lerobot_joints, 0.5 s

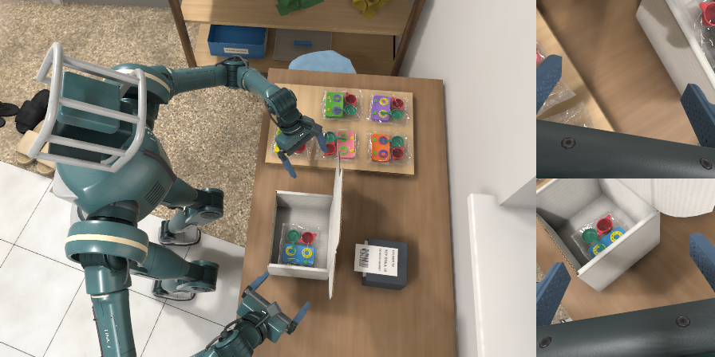R joints 23 68 -2 112 -75 69 -30, 463 -284 204, 47 67 -58, 83 -57 1, 110. L joints 58 32 -43 107 -118 92 9, 517 97 139, 37 -37 -85, -72 -69 -1, 110. Torso joints 294. Base. Camera 471 -474 1319, -5 40 -92, 100 5 -3
{"right_j1.pos": 22.9, "right_j2.pos": 67.9, "right_j3.pos": -2.1, "right_j4.pos": 112.3, "right_j5.pos": -75.3, "right_j6.pos": 69.3, "right_j7.pos": -29.8, "right_grip.pos": 100, "left_j1.pos": 58.2, "left_j2.pos": 31.6, "left_j3.pos": -42.9, "left_j4.pos": 106.9, "left_j5.pos": -117.6, "left_j6.pos": 92.3, "left_j7.pos": 9.4, "left_grip.pos": 100, "t1.pos": 294.1, "forward.pos": 0.0, "left.pos": 0.0, "turn_left.pos": 0.0}

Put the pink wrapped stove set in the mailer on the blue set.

{"right_j1.pos": 22.8, "right_j2.pos": 67.9, "right_j3.pos": -2.1, "right_j4.pos": 112.3, "right_j5.pos": -75.3, "right_j6.pos": 69.3, "right_j7.pos": -29.8, "right_grip.pos": 100, "left_j1.pos": 54.5, "left_j2.pos": 38.3, "left_j3.pos": -40.0, "left_j4.pos": 106.3, "left_j5.pos": -126.4, "left_j6.pos": 90.7, "left_j7.pos": 21.9, "left_grip.pos": 100, "t1.pos": 294.6, "forward.pos": -0.2, "left.pos": -0.1, "turn_left.pos": 0.0}
